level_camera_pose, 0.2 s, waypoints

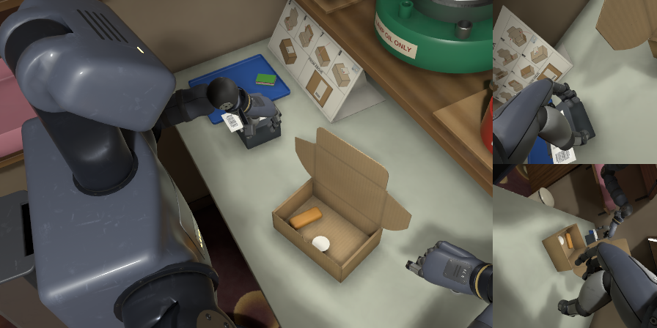R 270 887 413, 10 90 42, -88 -12 46, 47, tips 15 5 124, 15 89 125, 6 44 74, -10 41 66, -22 39 60. L -57 946 871, -15 98 15, -89 -6 -46, 50, tips 15 -14 124, 24 -79 125, 7 -80 126, -10 -40 66, -21 -39 59. Base. Camera 1064, -8 78 62, 100 10 0
R568722353510590542412488546047t500500500i500500500m500500500r500500500l500500500 L486736468485598515411494454050t500500500i500500500m500500500r500500500l500500500 B500500500

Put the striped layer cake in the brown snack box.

R568722353510590542413488547046i500499500l501500499 L487737493481597513427495432050r500500499
